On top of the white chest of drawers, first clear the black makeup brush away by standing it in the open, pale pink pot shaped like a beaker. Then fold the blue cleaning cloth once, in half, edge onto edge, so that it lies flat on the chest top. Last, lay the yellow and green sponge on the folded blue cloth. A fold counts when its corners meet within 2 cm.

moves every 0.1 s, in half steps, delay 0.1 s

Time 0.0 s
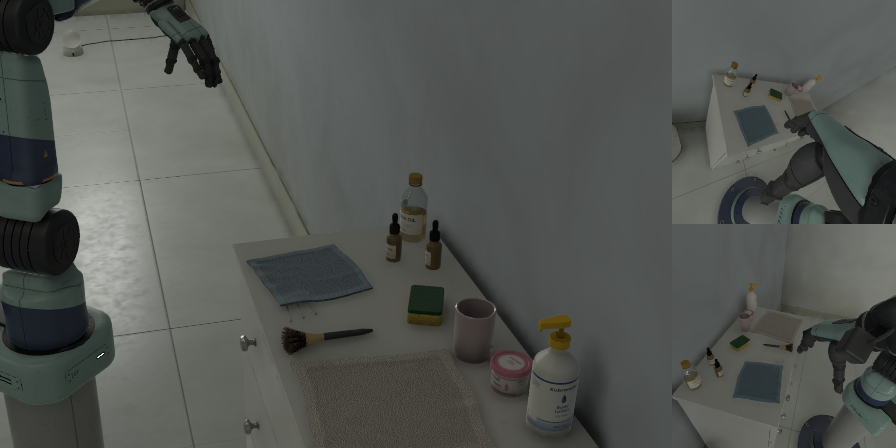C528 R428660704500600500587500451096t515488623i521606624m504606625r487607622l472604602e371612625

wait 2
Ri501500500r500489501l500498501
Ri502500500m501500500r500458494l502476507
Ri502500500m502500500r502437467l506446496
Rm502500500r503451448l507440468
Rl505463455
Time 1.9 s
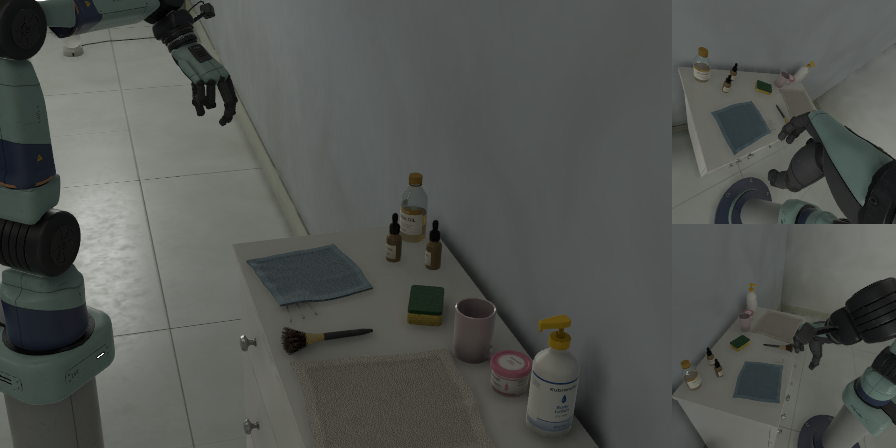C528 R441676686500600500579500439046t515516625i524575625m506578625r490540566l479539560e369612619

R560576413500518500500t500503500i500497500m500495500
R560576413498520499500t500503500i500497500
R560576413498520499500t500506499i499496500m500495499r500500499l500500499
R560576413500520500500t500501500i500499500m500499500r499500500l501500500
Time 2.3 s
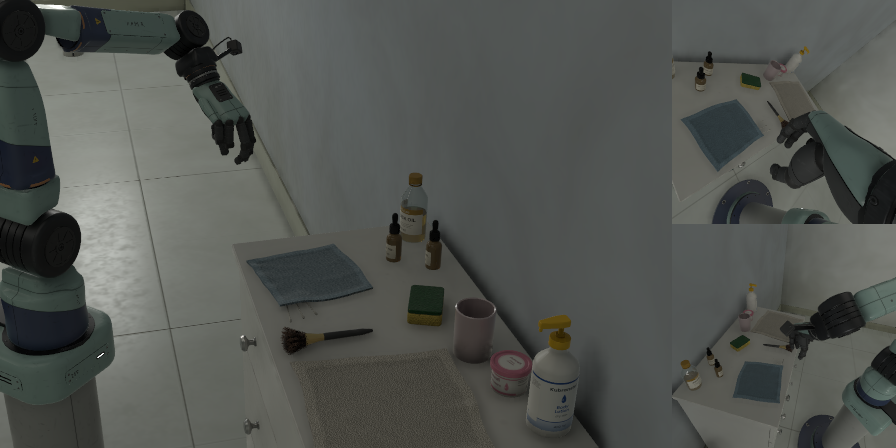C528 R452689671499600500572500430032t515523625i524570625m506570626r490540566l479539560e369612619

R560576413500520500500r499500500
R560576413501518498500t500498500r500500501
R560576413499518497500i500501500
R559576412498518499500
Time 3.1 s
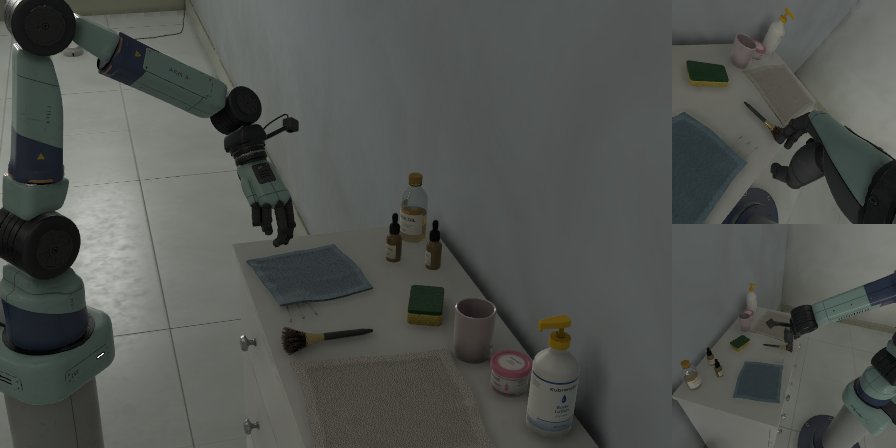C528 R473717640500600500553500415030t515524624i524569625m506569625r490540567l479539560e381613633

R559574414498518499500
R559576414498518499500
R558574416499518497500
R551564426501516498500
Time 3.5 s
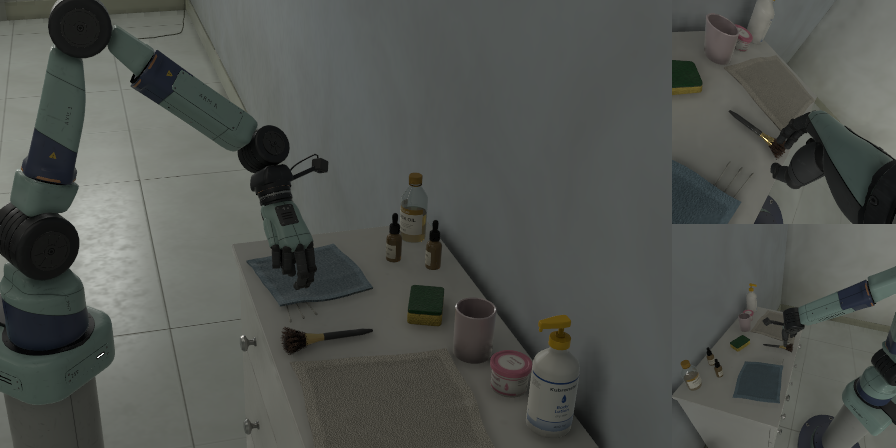C528 R484730625499600500543500410030t515524624i524569625m506569625r490540567l479539560e395618642

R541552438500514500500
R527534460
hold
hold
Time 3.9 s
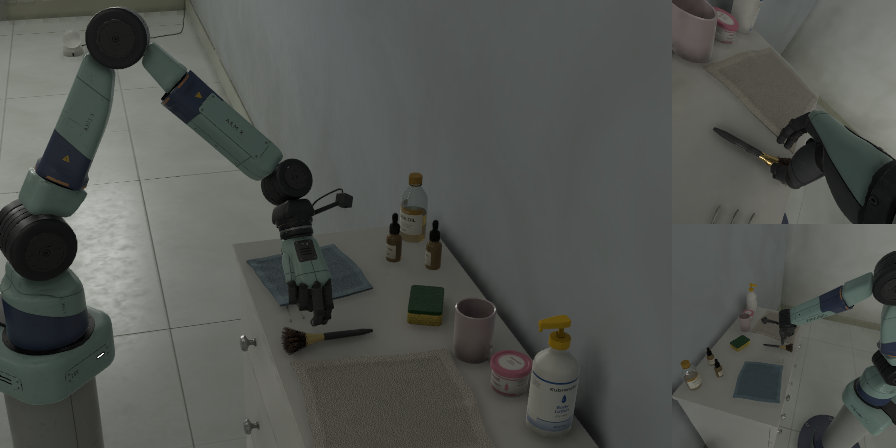C528 R492740613499600500535500406030t515524624i524569625m506569625r490540567l479539560e409624645

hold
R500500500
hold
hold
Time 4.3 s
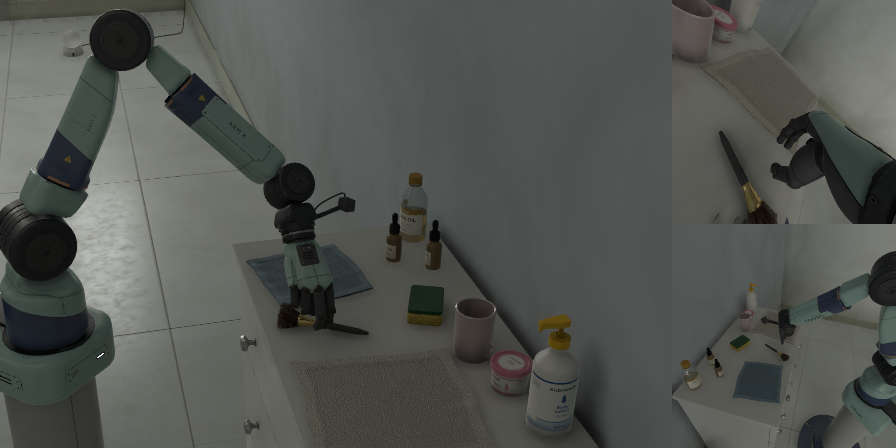C528 R492741613500600500535500406030t515524624i524569625m506569625r490540567l479539560e409625645

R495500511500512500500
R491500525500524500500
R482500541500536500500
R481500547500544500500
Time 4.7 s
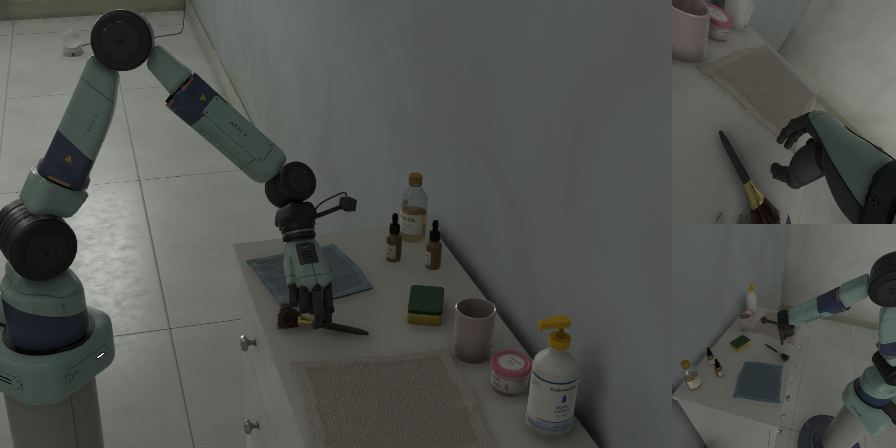C528 R492741614500600500529500404030t515524624i524569625m506569625r490540567l479539560e410625646

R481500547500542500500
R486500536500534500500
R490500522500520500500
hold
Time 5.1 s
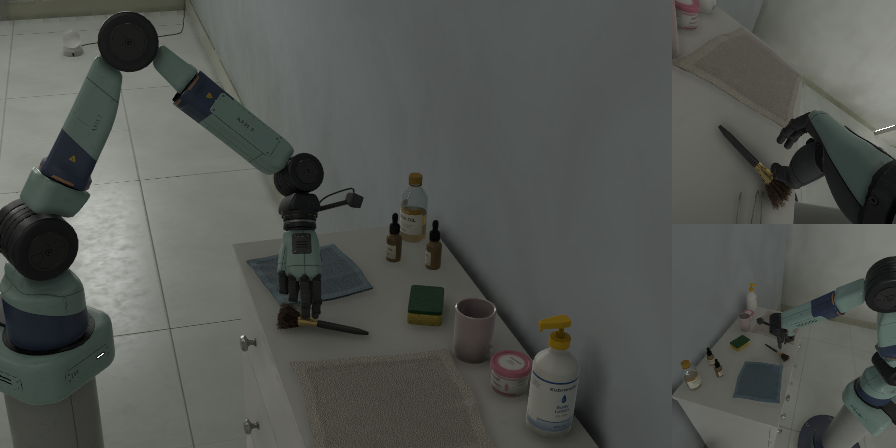C528 R488741622500600500505500400030t515524624i524569625m506569625r490540567l479539560e411628651

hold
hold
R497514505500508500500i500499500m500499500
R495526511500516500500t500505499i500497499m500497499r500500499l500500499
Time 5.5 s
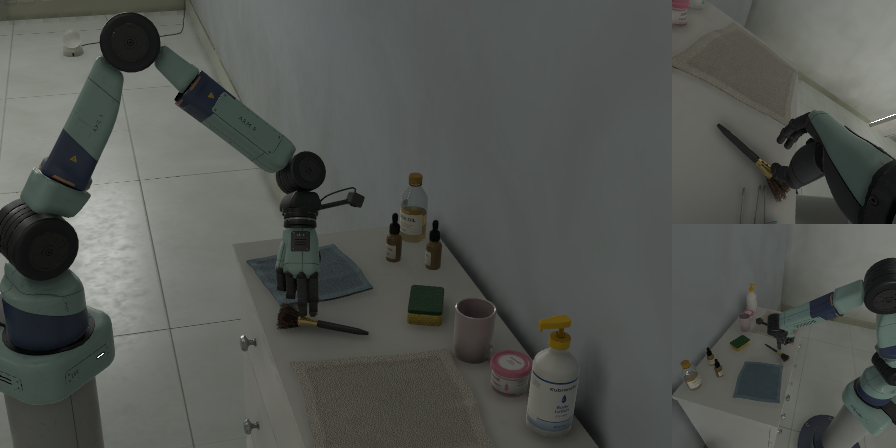C528 R488741623500600500501500400030t515524624i524569625m506569625r490540567l479539560e411628652

R493542517500524500500t500500501i500499500m500499500l500501500
R493548517500526500500t500505499i500498499m500498499r500500499l500500499
R497550512500520500500t500499500i500501500m500501500l500500501
R498544506
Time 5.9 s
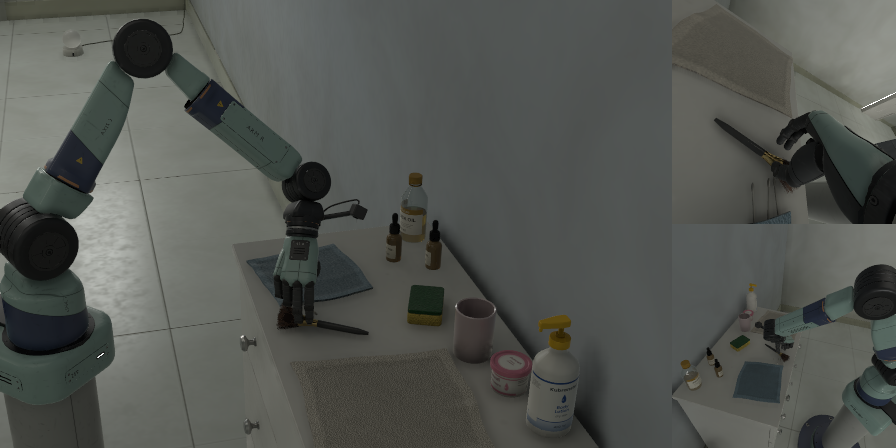C528 R487748626500600500487500401025t515527624i524567625m506567625r490540566l479539559e415632655

R499530502502504501500i500501501
hold
hold
R500500500500500500500t500504501i500494500m500496501l500500499
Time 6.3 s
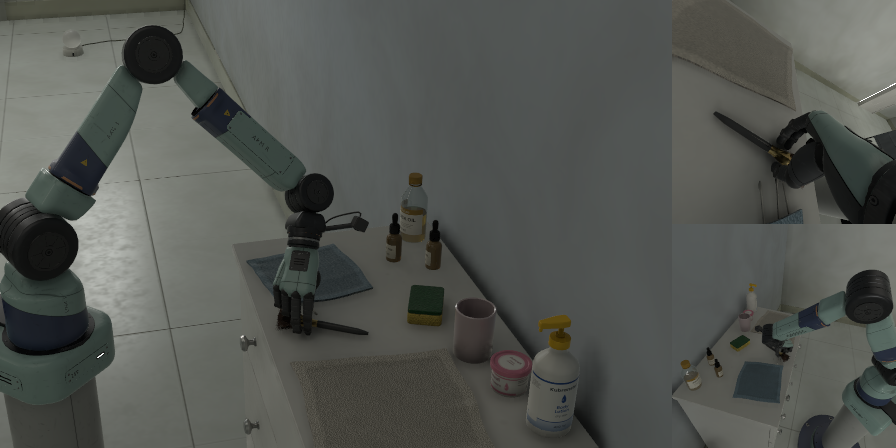C528 R487753626500600500484500401027t515526624i524568626m506568625r490540566l479539560e419635657

hold
Rt500504500i500494500m500495500
Rt500506500i500494500m500494500r500500501
Ri500494500m500494500
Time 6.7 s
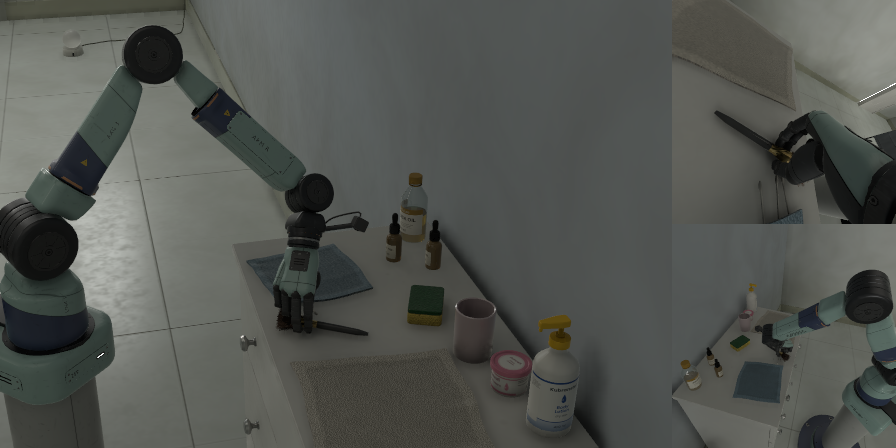C528 R487753626500600500484500401018t515530625i524562626m506563626r490540565l478539559e419635657

Rt500500499m500499500
Rt501509497i499496498m500496497r500500499
Rt502518494i498493497m500493496r500500497l501501498
Rt502524492i498491496m500490495
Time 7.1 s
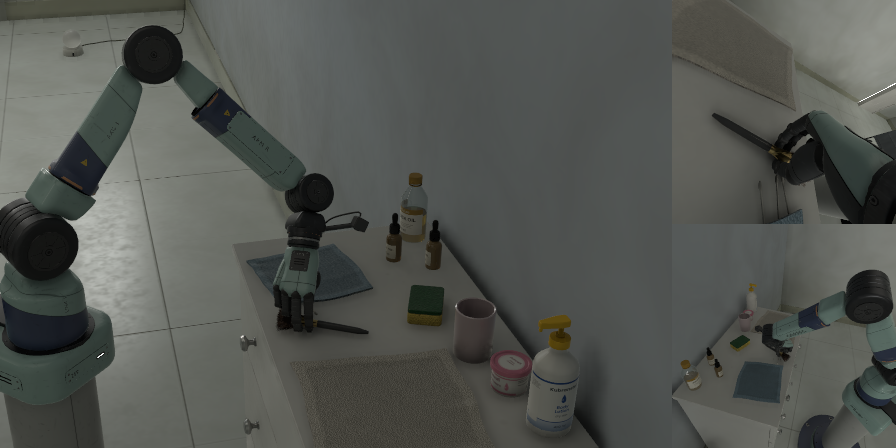C528 R487753626500600500484500401014t515530624i524559626m506560625r490540566l478539559e419635657

Rt502522492r500500497l501501497
Rt502521493i498490496m499490496r500500497
Rr500500497l500500498
Rr500500497l500500498
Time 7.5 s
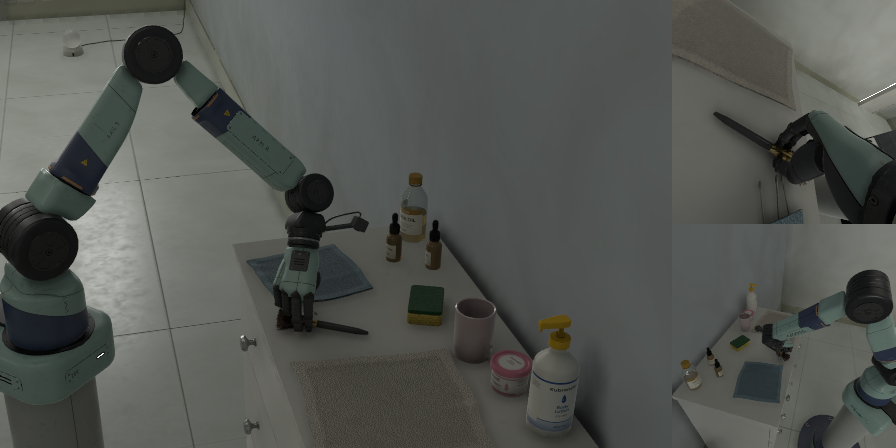C528 R487753626500600500484500401012t515532624i523559625m506560625r490540562l479540556e419635657

hold
Rr500501497l500501498
hold
Rr500501498l500501498
hold
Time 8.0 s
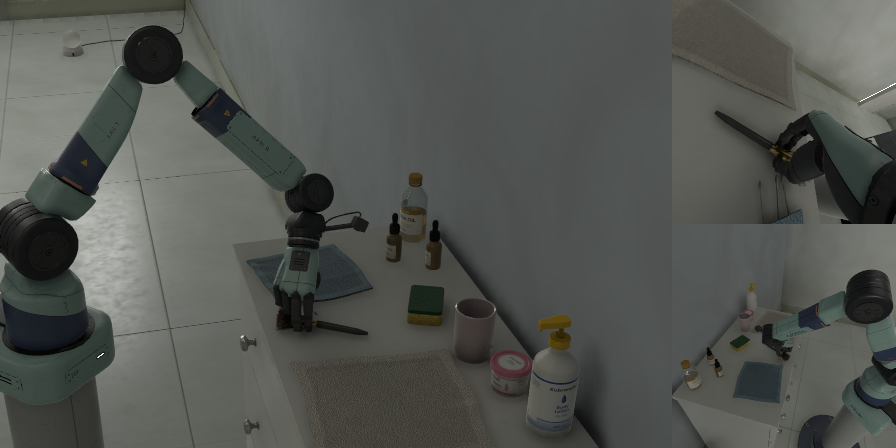C528 R487753626500600500484500401012t515532624i523559625m506560625r490541558l478541553e419635657

Rr500501498l500501498
hold
R502496501
R500474500r499501500
R500446500500498500500
R498410499500486500500
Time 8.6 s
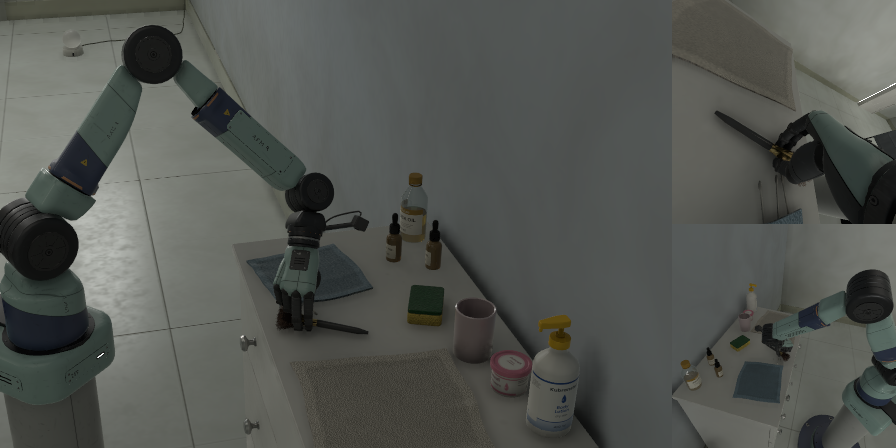C528 R487752626500600500484500401012t515532624i523559625m506560625r490542556l478542551e418635657

R498388496500472500500
R496372492500456500500
R493368488500446500500
R493366488500438500500
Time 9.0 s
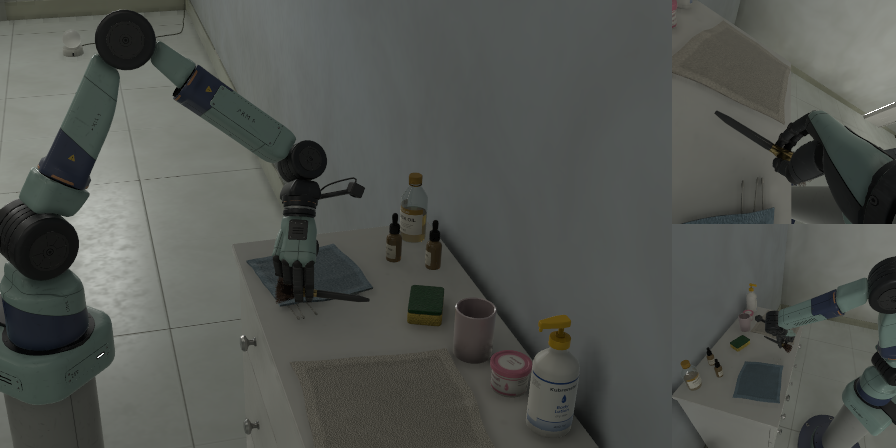C528 R486734626500600500498500400012t515532624i523559625m506560625r490543556l478542551e407625650

R493368488498436499500
R493368488498434499500
R493368488498434499500
R494366487500434500500
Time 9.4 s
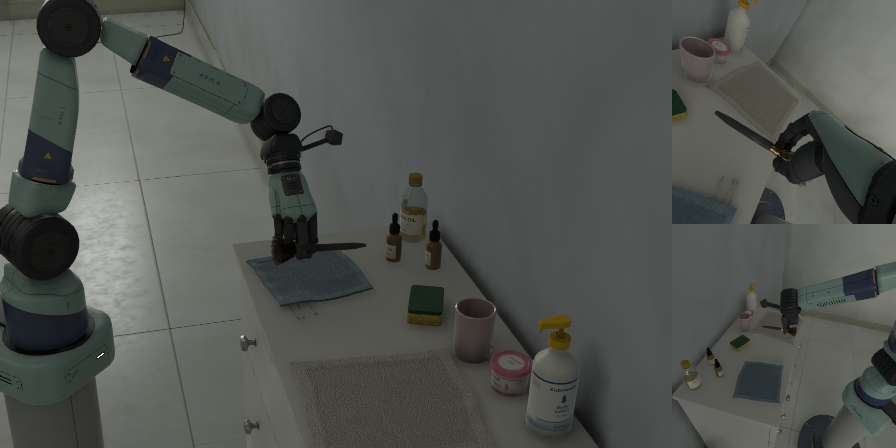C528 R485710624500600500536500407012t515532624i523559625m506560625r490543556l478542551e388615635

R493366488500436500500
R493366488500436500500
R493366488500436500500
R496368488497434501500
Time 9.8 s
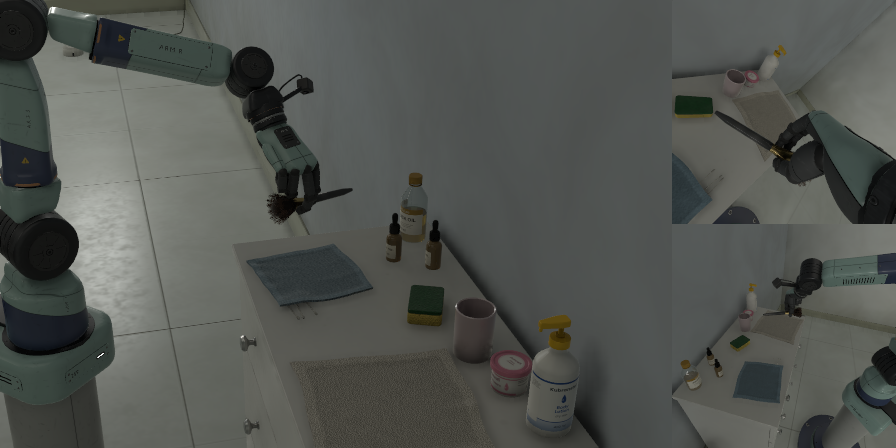C528 R484686622500600500569500428012t515532624i523559625m506560625r490543556l478542551e371612621

R498370489496432499500
R506382487492432497500
R513396487487434494500
R529420488479438488500
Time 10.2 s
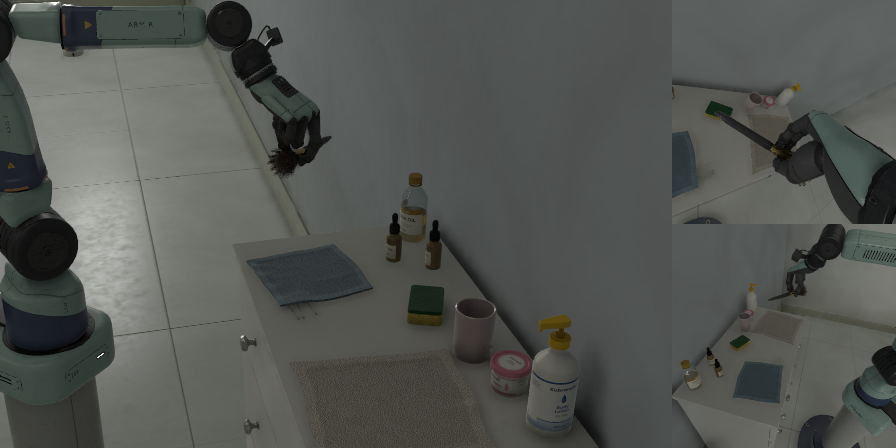C528 R484663620501600498592499462012t515532624i523559625m506560625r490543556l478542551e362612614

R542444487472440484500
R555476489464446478500
R565502488459452475500
R573530491455460470500
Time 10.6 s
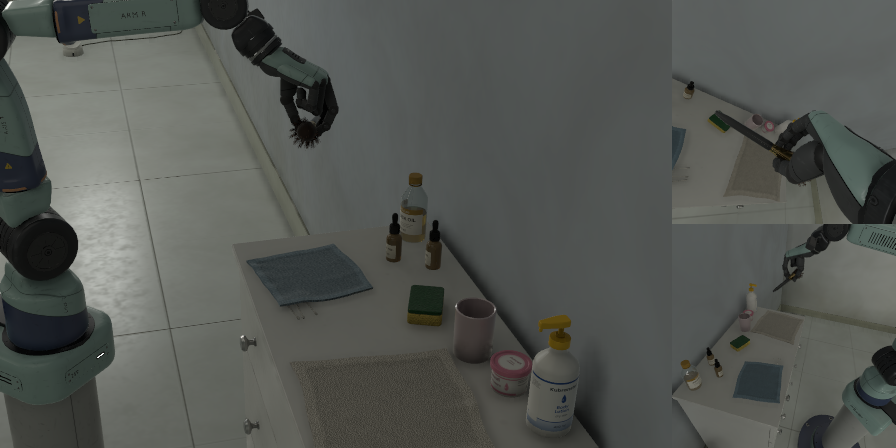C528 R491652617512598485599488499012t515532624i523559625m506560625r490543556l478542551e362612614

R582550489453464466500t501520493i499490497
R586564490452468461500
R587570488453472462500
R573566491460476466500
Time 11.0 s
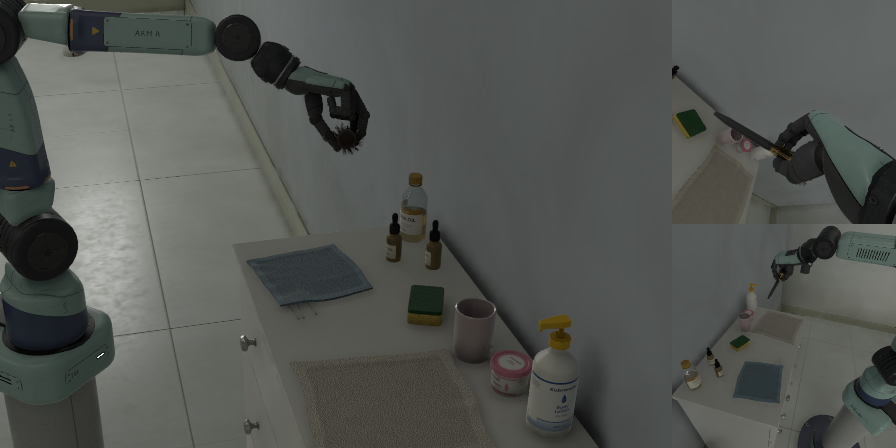C528 R506658614536586464592473527012t515532624i524559626m506560625r490543556l478542551e367612618

R559556494467480473500e553504554
R550548497474482478500
R550546497473482480500
R560552492467480473500e590540646
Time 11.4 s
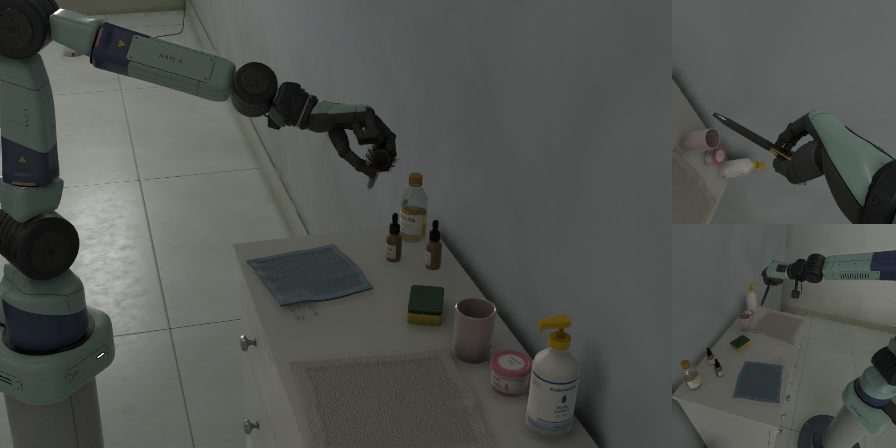C528 R518668612555569453582465545012t515532624i524559626m506560625r490543556l478542551e376612626

R574560489459476468500e625568667
R585568487453474462500e655598665
R589574485450472460500
R591578481450472460500
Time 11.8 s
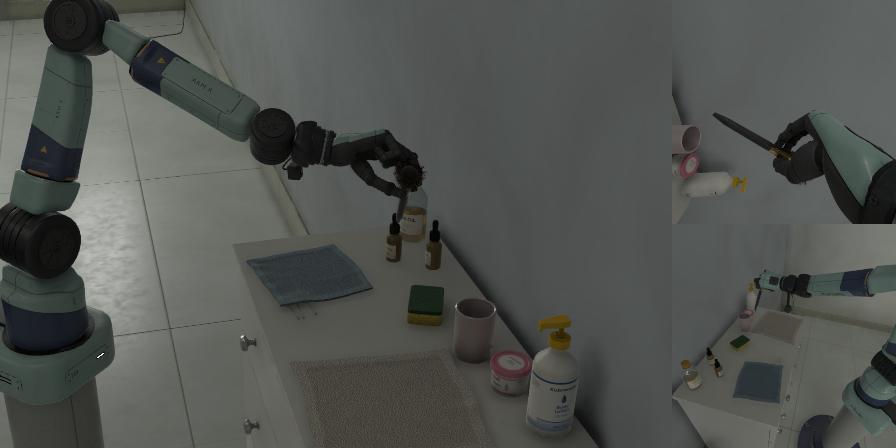C528 R531677611572546449568464564012t515532624i524559626m506560625r490543556l478542551e396622653

R593580480452472461500
R595582479457474464500
R594580478465478470500
R581570479477486480500e606612481
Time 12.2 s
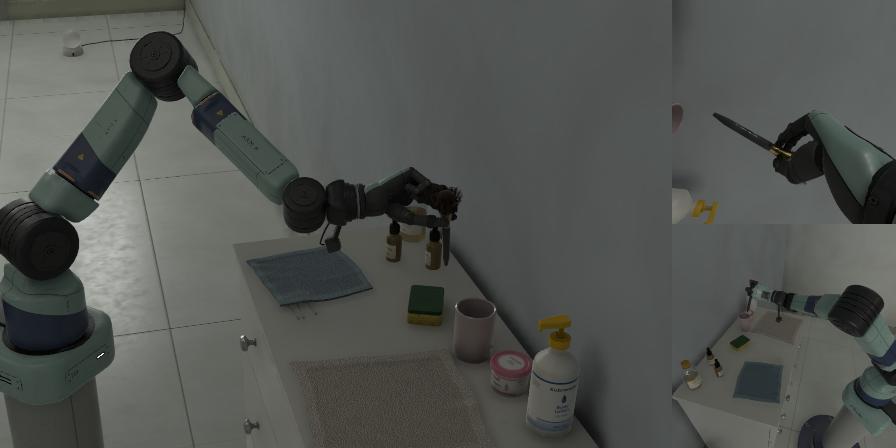C528 R548689608587513453548473583012t515532624i524559626m506560625r490543556l478542551e426646665

R560554482488492489500
R535530490
hold
hold
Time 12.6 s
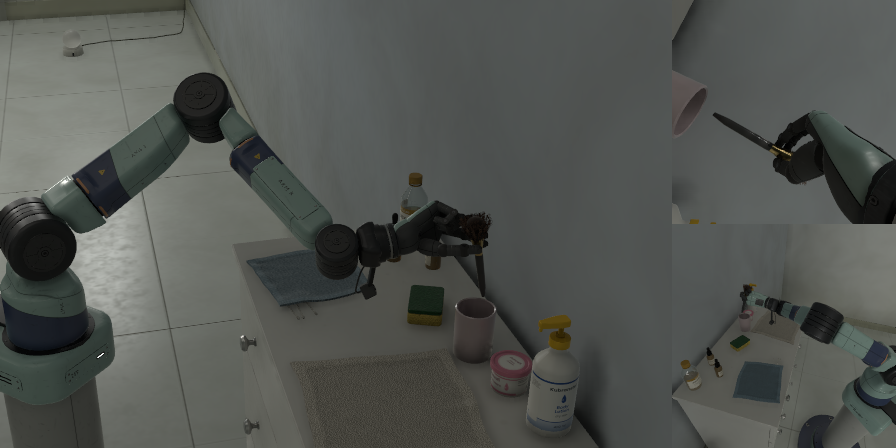C528 R560699605591500458541478589012t515532624i524559626m506560625r490543556l478542551e441662662

hold
hold
R507500497503500507500
R513500494507498514500
R519504489511496519500
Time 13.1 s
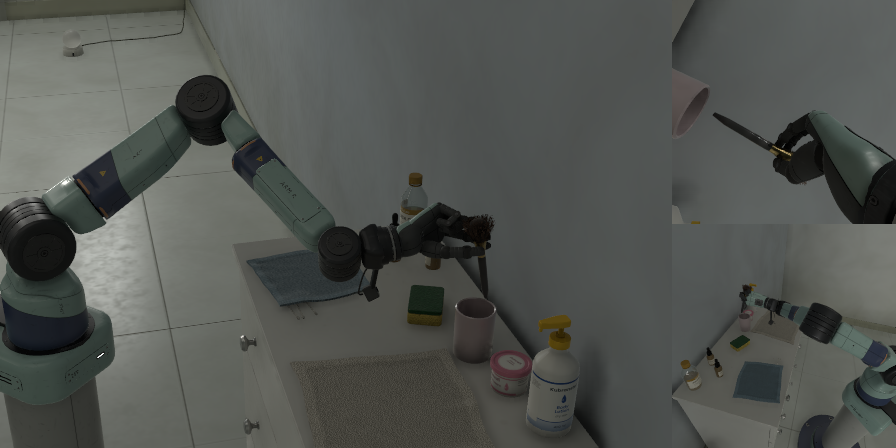C528 R561700605591501459541478589012t515532624i524559626m506560625r490543556l478542551e441662661

R520516487512496522500
R517544489508498517500
R508570496
R503590499e528550502
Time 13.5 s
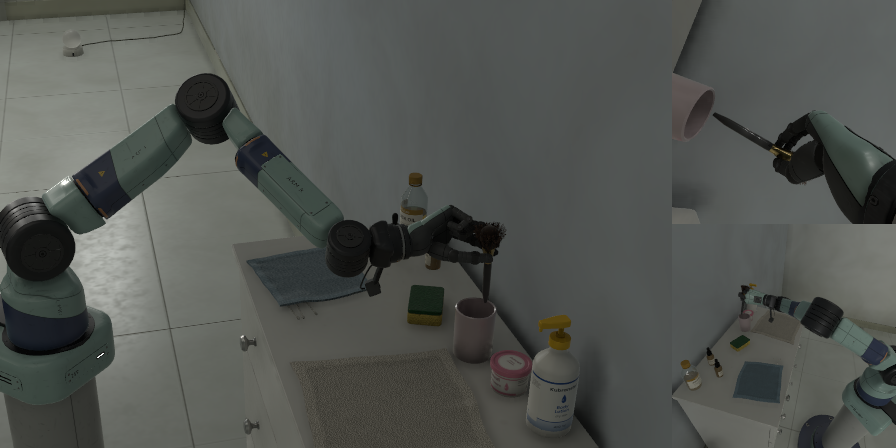C528 R564703603591514461542477588012t515532624i524559626m506560625r490543556l478542551e443661657

R500590500e529556503
R500580500e525550502
R500564500e520540499
R500548500
